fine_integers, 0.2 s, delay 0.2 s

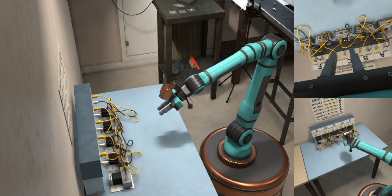R 620 69 181, 80 -8 -59, 10 99 0, 31. Base. Camera 1071 1379 1283, -22 -77 -59, -95 31 -4
61958,6905,18101,1113,21973,-598,3140,0,0,0

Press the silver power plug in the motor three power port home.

done
